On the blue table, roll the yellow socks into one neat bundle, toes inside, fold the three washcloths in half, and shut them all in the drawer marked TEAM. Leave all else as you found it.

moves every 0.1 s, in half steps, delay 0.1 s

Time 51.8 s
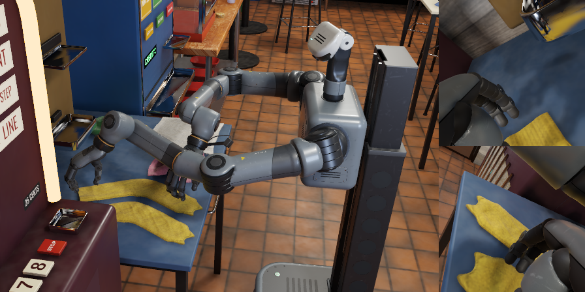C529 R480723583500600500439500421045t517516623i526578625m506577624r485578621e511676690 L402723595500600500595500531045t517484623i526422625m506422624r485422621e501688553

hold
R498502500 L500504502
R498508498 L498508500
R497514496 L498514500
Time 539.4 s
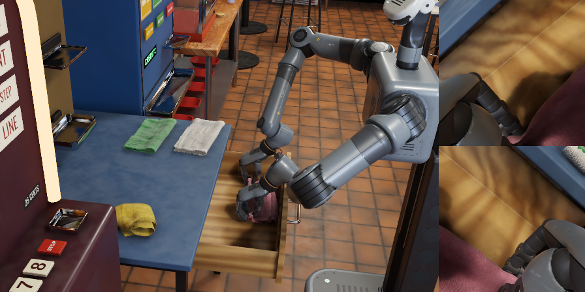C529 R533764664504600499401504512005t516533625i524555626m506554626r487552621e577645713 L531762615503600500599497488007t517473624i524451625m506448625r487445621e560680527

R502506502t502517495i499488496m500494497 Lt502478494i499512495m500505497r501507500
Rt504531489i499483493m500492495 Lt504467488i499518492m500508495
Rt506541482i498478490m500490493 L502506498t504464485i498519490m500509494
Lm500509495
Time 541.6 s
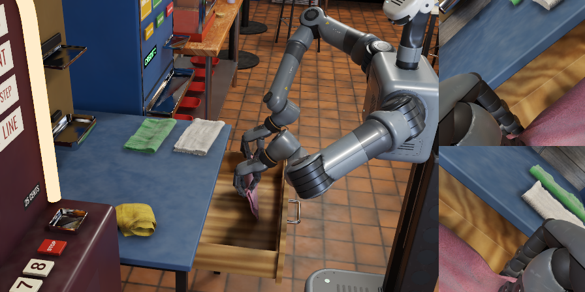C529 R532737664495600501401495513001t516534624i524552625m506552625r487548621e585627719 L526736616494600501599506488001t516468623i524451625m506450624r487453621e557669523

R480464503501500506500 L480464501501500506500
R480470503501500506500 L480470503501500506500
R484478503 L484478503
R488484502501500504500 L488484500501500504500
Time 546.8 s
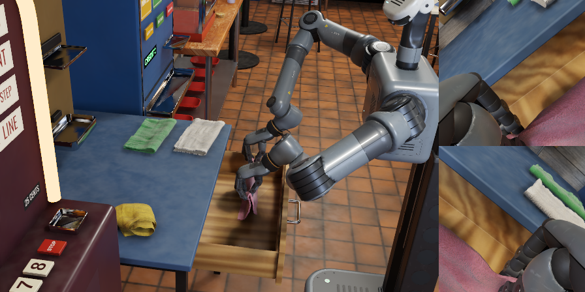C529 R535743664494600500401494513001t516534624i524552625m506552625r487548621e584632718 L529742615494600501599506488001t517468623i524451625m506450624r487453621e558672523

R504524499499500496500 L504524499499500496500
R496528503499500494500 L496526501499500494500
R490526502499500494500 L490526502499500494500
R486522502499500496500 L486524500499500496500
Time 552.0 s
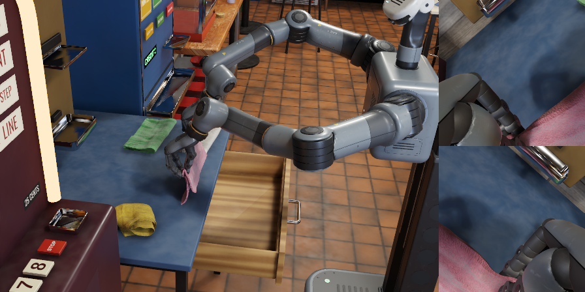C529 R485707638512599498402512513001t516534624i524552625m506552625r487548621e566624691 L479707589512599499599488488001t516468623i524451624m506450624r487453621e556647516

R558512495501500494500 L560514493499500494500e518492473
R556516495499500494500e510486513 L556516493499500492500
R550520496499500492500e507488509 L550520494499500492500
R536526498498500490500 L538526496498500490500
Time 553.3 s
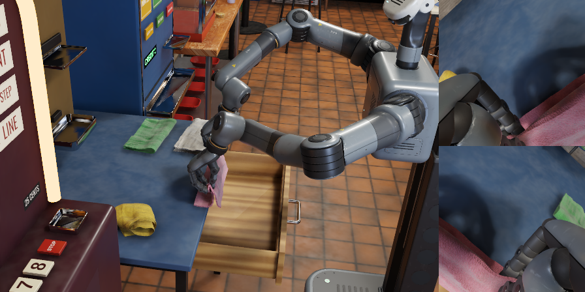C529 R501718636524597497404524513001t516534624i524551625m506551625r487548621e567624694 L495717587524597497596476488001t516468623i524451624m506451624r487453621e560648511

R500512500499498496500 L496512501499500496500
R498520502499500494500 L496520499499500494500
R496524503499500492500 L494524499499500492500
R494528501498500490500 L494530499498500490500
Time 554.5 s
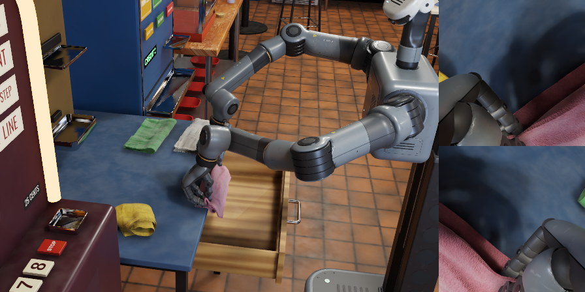C529 R500730636537593495408537512001t516534624i524551625m506551625r487548621e563636690 L493730587537593495592463489001t516468623i524451624m506451624r487453621e556654518

hold
hold
R500504502 L498502498
L498504498
R500504502
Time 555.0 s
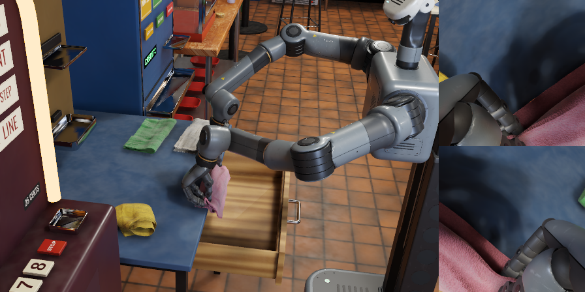C529 R500730636537593495408537512001t516534624i524551625m506551625r487548621e563636690 L493730587537593495592463489001t516468623i524451624m506451624r487453621e555654518

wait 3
R500504502 L500502498
R500506502 L500504498
hold
hold
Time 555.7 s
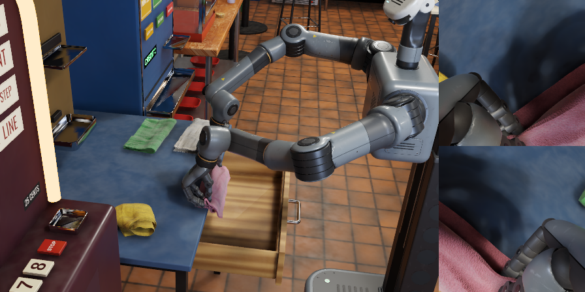C529 R500731636537593495408537512001t516534624i524551625m506551625r487548621e563636690 L493730587537593495592463489001t516468623i524451624m506451624r487453621e555654518

R500506502
L500504498
R500506502
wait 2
Lt496510500
Lt493526500
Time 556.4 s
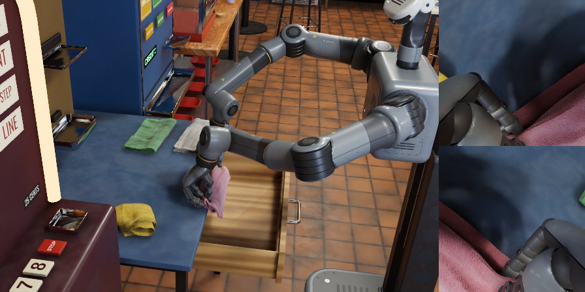C529 R500731636537593495408537512001t516534624i524551625m506551625r487548621e563637690 L493730587537593495592463489001t516469623i524451624m506451624r487453621e555654518

Lt494521501
Lt496513501
Lt498508501
Lt498509500
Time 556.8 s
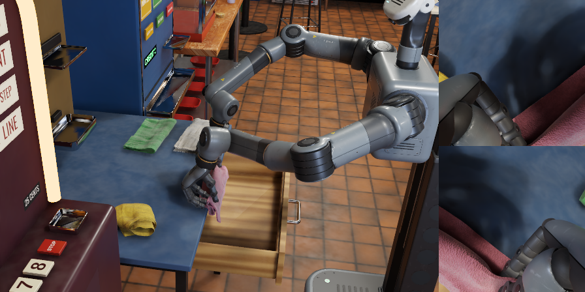C529 R500731636537593495408537512001t516534624i524551625m506551625r487548621e563637690 L493731587537593495592463489011t510492624i522471615m506460619r487453621e556654518

L500500500t498511498
Lt498512497
hold
hold
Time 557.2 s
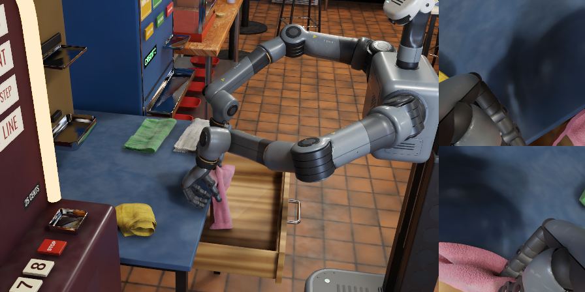C529 R500731636537593495408537512001t516534624i524551625m506551625r487548621e563637690 L493731587537593495592463489021t508503623i522471614m506460619r487453621e556654518

hold
Lt499501500
Rt499509497
Rt493480500
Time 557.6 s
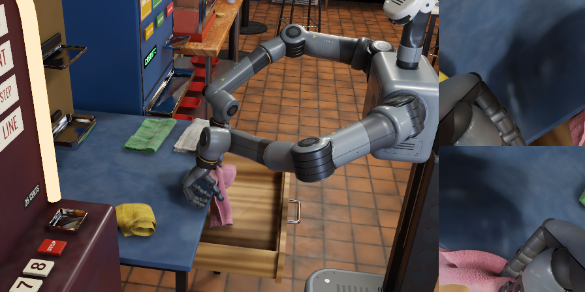C529 R500731636537593495408537512001t516534624i524551625m506551625r487548621e563637690 L493731587537593495592463489027t507509622i522471614m506460619r487453621e556654518

Rt492471500
Rt493474499
Rt496482498
Rt497486498
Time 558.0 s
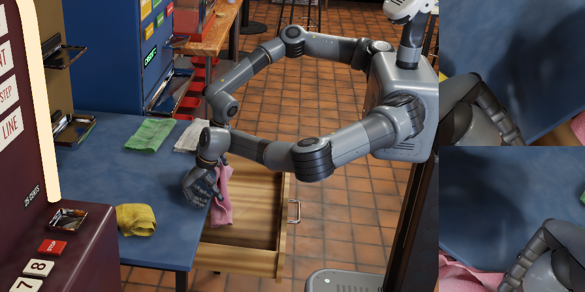C529 R500732636537593496408537512011t508508625i522531616m506541620r487548621e563637690 L493731587537593495592463489027t507509622i522471614m506460619r487453621e556654518

Rt498489498
Rt499491498
hold
hold
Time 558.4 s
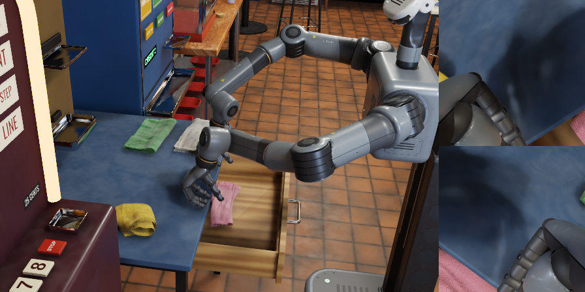C529 R500732636537593496408537512025t505493622i522530615m506540619r487548621e563637690 L493731587537593495592463489027t507509622i522471614m506460619r487453621e556654518

hold
hold
hold
R502498500
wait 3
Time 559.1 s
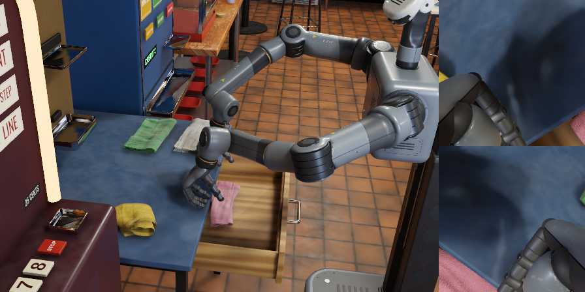C529 R500731636537593496408537512027t505491621i522530615m506540619r487548621e563637690 L493731587537593495592463489027t507509622i522471614m506460619r487453621e556654518

R502488502t510521503i502519508m500524505r498521501 L502486500t508480503i502481509m500477506r498479501
R504474501t511521503i504545510m500535505r498526501 L504474499t510479502i504455511m500466505r498474501
R508466499t510521501r498524501 L508466499t509479501i504457510m500469505r498476501
R516468499i503531503m500516501r499510499 L515468496502500500500i503472503m500483500r499490499
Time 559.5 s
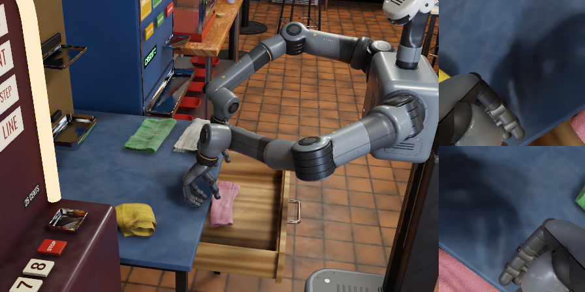C529 R501728636537593496408537512036t514508625i524557624m506565624r486567622e564635691 L493727587537593495592463489035t514491625i524444624m506435624r486433622e556653517

R530470507500500502500m500508500r499508499 L527474481502500502500i501486499m500491500r499492499e521476466
R545476513 L541482465500500502500e531474455
R555482517501500504500 L552486455500500502500
R560490519e528464534 L558490454500500502500
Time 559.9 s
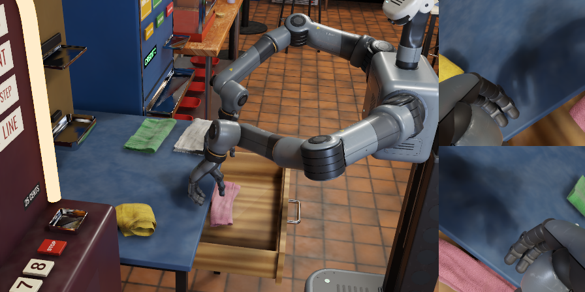C529 R508722638535593496407536512045t517515624i526577625m506577624r485578621e567629696 L500722581535594496593465489045t517485624i526423624m506422625r485423621e560649510

R559496515500500502500 L557498461501500504500
R556506511501500504500 L552508471
R552518508501500504500 L549520480500500502500
R545526505500500502500 L544526485501500504500
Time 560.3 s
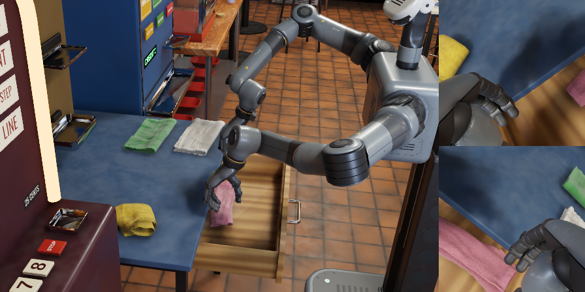C529 R522723641532595496406532512046t517515624i526577625m506578624r485579621e573622703 L513723573532595496594468489046t517485624i526422624m506422625r485422621e572645499

R535524503500500502500 L535526488
R524520500 L523520492
R512512500 L512512498500500500500
L504504499
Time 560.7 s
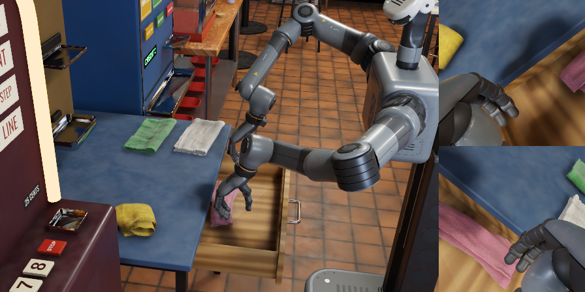C529 R528727642531595496406531512046t517515624i526577625m506578624r485579621e573622704 L519727572531595497594469489046t517485624i526422624m506422625r485422621e575646496

hold
hold
R502502502501502506500t500506500i499494499m500495500r500495500 L501504504501502504500t500493500i500504501m500505500r500505500
R503506504502504510500 L502508512502504510500
R503512506504506515500t500506500m500495500r500495500 L505512519503506516500i500504500m500505500r500505500
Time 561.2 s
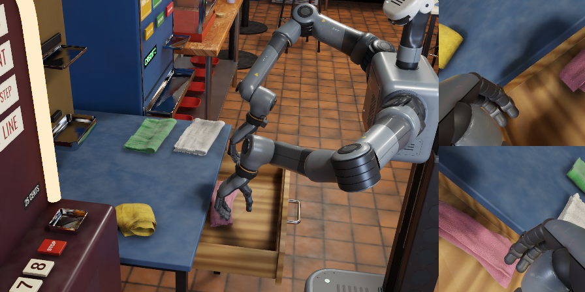C529 R528728642528596496405528513041t517518624i526575625m506576624r485576621e573622704 L518728572528596497595471488041t517482624i526423625m506424625r485424621e575647496

R505516507505508519500m500499500r500496500 L508516523503508520500t500499500i500501500m500501500r500504500
R507520507506508523500t501513497i499493499m500497499 L508520527504508524500t501492498i500505499m500502499
R505520507506510525500t500502500i500499500m500499500 L509524531504510526500t500499500i500502500m500502500
R505522507504510526500t501511498i500494499m500496499e485510482 L511526531504510526500t500495499i500503500m500502500e502532502
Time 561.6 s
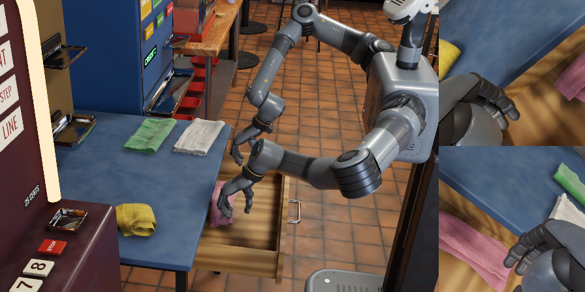C529 R528731643516599498403516518031t517524623i526570624m506573624r485572621e572622702 L519731577515599498597485483034t517477624i526427625m506427624r485428621e576651496

R505524505504510526500t499494501i500503501m500500501 L509526531504510526500t500490498i500506499m500504500
R505526507506510525500 L509526531504510526500t500502500i500501500m500500501
R503526506506510525500t499493501 L507526533506510525500t500505501i500499500m500499500
R497526507506510523500 L503528534506510523500
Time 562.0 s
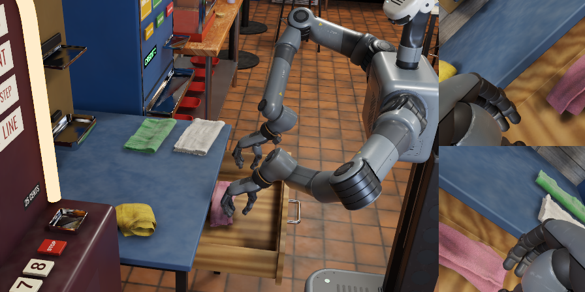C529 R529737645494600502404494527030t517524623i526570625m506571625r485571621e568627698 L520737584493600501597507475024t517471622i525431624m506430625r485429621e577661497

R491524507507508521500 L500528536505508521500
R485526508507508521500 L494528539507506519500
R481528507507508521500 L488528538507506519500
R479528507507506519500 L483528535505508519500e496542523
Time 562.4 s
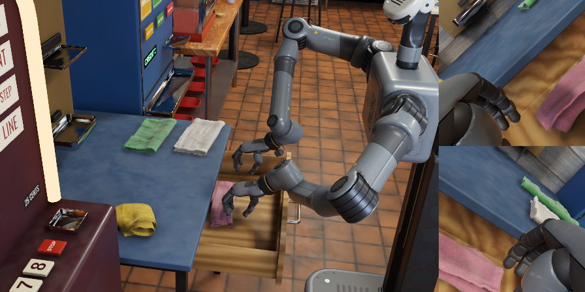C529 R526742647480598507407479532032t516523623i526571625m506571625r485571621e565633694 L519742592480598506594521472032t517477624i526429624m506429624r485429621e577669500

R477530508507506519500 L483530531505508519500e496538523
R479532507507506517500 L483532523507506517500e501536520
R483534507506506515500 L486534516506504515500e505534517
R485534506 L487532510
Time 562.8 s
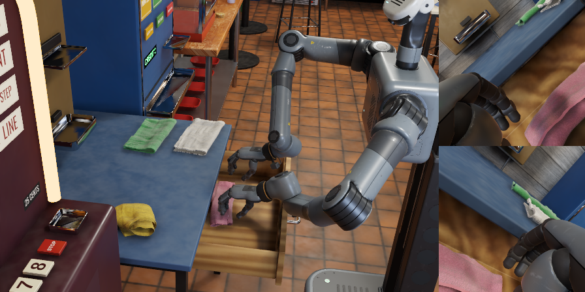C529 R520749649466593514414463534032t516523623i526571625m506571625r485571621e562645688 L514749599465593512588537469032t517477624i526429624m506429624r485429621e577680505

R487532506 L489532506
R489526506 L488526502
R493518505 L492520501
R498510500 L496510501
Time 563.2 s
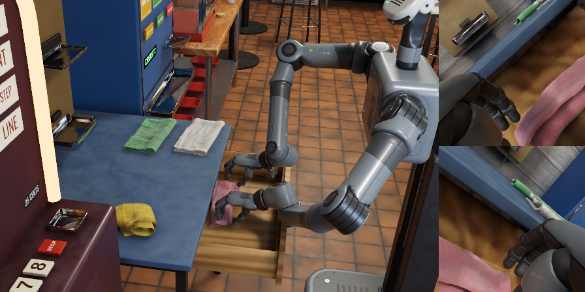C529 R518755650464592515415461535032t516523623i526571625m506571625r485571621e562649686 L512755600463592513587539469032t517477624i526429624m506429624r485429621e577683508

hold
R494504501500500500500 L500514498498500498500
hold
R494504499 L496506501500500498500 B500500500
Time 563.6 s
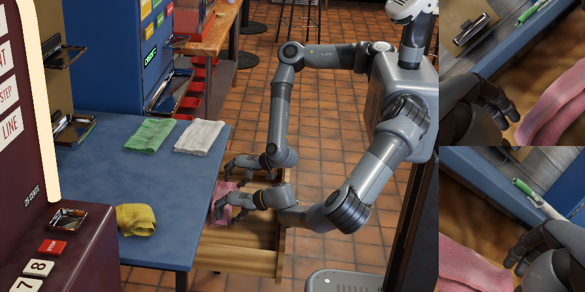C529 R518756650463592515415460535032t516523623i526571625m506571625r485571621e562650686 L512754600462591513586541469032t517477624i526429624m506429624r485429621e577684508

R494506499500500498500
L496506501
hold
R496500503
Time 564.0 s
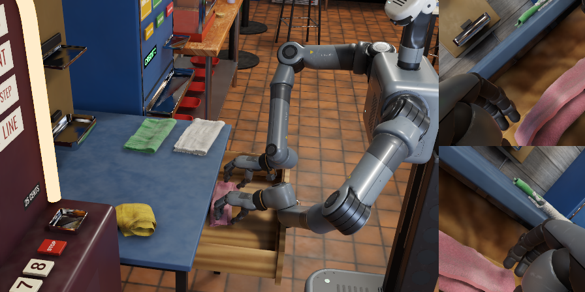C529 R518756650464592515415461535032t516523623i526571625m506571625r485571621e562650686 L511754600462592514586540469032t517477624i526429624m506429624r485429621e577684508

L496498501
L498492500
L500484502
L504484499
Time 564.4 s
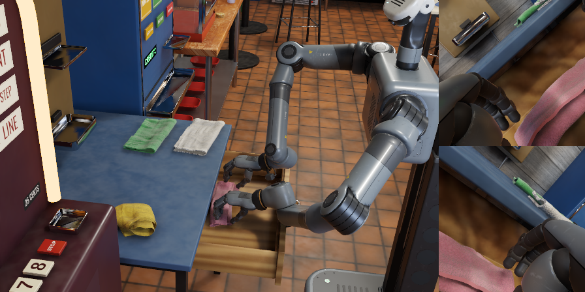C529 R517756650464592515415461535032t516523623i526571625m506571625r485571621e562650686 L511754601463592514586540469032t517477624i526429624m506429624r485429621e577683508

R502498498 L504490497
L500498498
R498502498
L500502500
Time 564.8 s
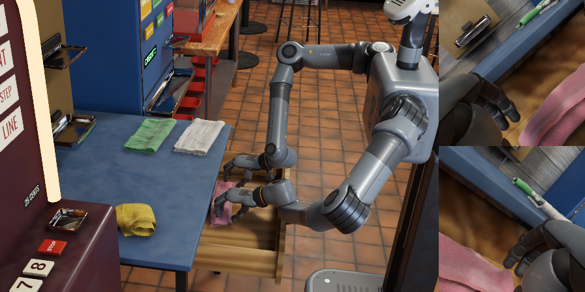C529 R517756650464592515415461535032t516523623i526571625m506571625r485571621e562650686 L511752600463592514586540469032t517477624i526429624m506429624r485429621e577682507

R502502500 B500500500
R502504502 L506504499
R503506504 L510512498500502498500
R500510502 L510520500
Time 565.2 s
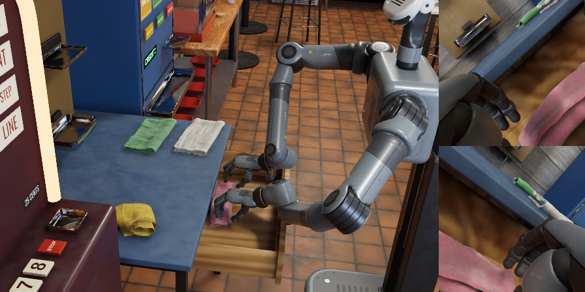C529 R517757650464592515415461535032t516523623i526571625m506571625r485571621e562651686 L512752600463592514586540469032t517477624i526429624m506429624r485429621e578682507

R500512502 L506524501
R498512502 L502524500
R498512502 L498524498
R496504501 L496504501500500500500 B500500500
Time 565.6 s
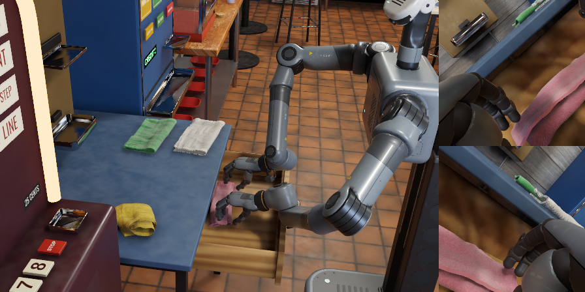C529 R518758650464592515415461535032t516523623i526571625m506571625r485571621e562652685 L513754601462591514586541469032t517477624i526429624m506429624r485429621e578684508

B500500500
L496504499500500498500
hold
hold
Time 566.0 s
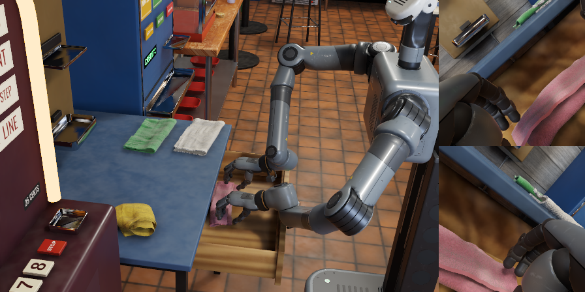C529 R518758650464592515415461535032t516523623i526571625m506571625r485571621e562652685 L513755601463592514586540469032t517477624i526429624m506429624r485429621e578684508

L498502500
L500496500
L502488502
L504484499
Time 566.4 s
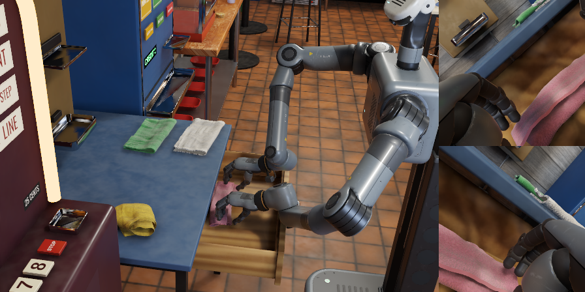C529 R517759650464592515415461535032t516523623i526571625m506571625r485571621e562652686 L513754601463592514586539468032t517477624i526429624m506429624r485429621e578684507

R502498498 L506488497
hold
hold
hold
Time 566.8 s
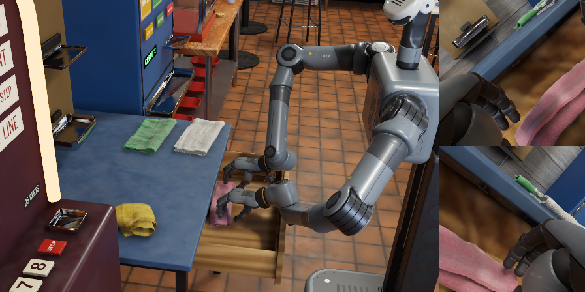C529 R517758650464592515415461535032t516523623i526571625m506571625r485571621e562652685 L514752601463592514586540468032t517477624i526429624m506429624r485429621e578683507

L500500500
R500502500 L502496500499500496500
L504492499497498492500
R500502502 L504490501494498489500
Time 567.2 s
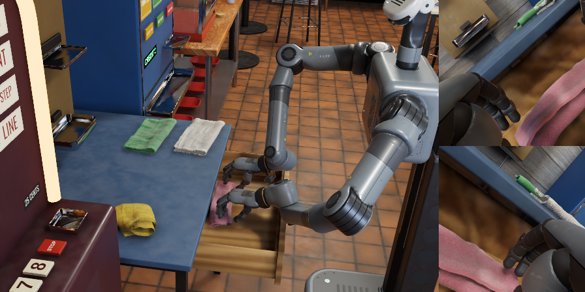C529 R517759650464592515415461535032t516523623i526571625m506571625r485571621e562652685 L514752600465593514587538468032t517477624i526429624m506429624r485429621e578682506

R499504504 L506492501494496485500
R499506504 L507492503493496483500
R498506502 L507496503493496479500
R498506502 L507496503493494479500
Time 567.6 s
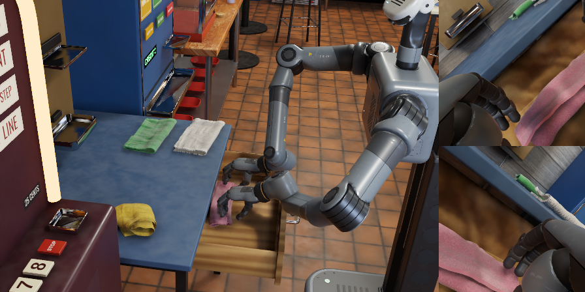C529 R517759651464592515415461535032t516523623i526571625m506571625r485571621e562653685 L516750601476597508591526469032t517477624i526429624m506429624r485429621e574679507

R498506502 L507498503493494479500
R498504502 L505502503495494481500
R496504501 L503504504496494485500
R496504501 L501506504496494488500
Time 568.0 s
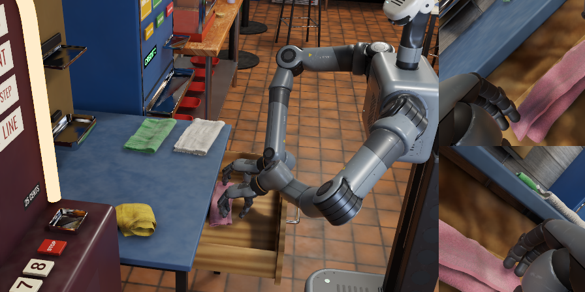C529 R516760651464592515415461535032t517523623i526571625m506571625r485571621e562653685 L518750601489599504595511471032t517477624i526429624m506429624r485429621e572677509

L501506504496496490500e486496512
hold
R500500500
hold
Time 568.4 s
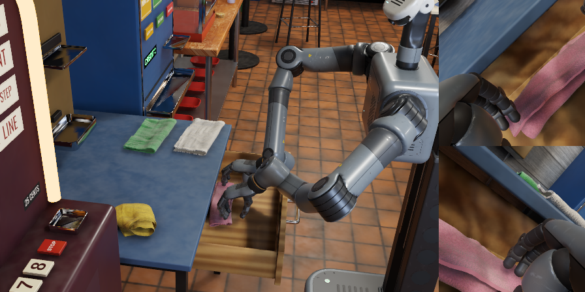C529 R516761651464592515415461535032t517523623i526571625m506571625r485571621e562654685 L518752602496600501596504474032t517477624i526429624m506429624r485429621e569676511

hold
Rt500505500i499495500m500494500r501494500
hold
Ri499494500m500494500
Rt500504500i499494500m500494500r501494500
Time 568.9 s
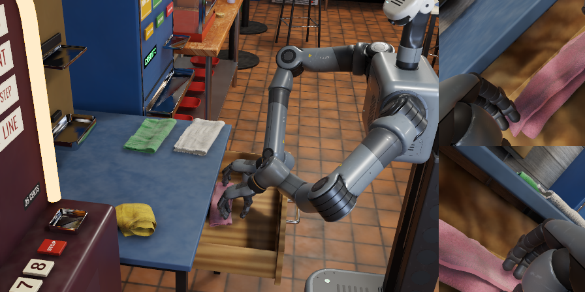C529 R516761651464592515415461535023t517526623i525566625m506566625r486566621e562654685 L518752602496600501596504473032t517477624i526429624m506429624r485429621e569676511

Rt500503500i499494500m500494500r501494500
Rt500503501i499494500m500494500r501494500
Rt500504500i499494499m500494499r501494500
Rt500505500i499494500m500494500r501494500
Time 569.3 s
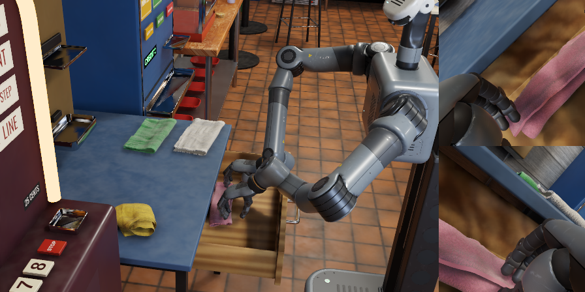C529 R516761651464592515415461535012t517530624i525559625m506559625r486559621e562654685 L518752602496600501596504473032t517477624i526429624m506429624r485429621e569676511

Rt500506500i499494500m500494500r501494500
Rt500505500m500495500r501494499
Rt500505500i499494500m500494500r501494499
Rt500506500i499494499m500494500r501494500
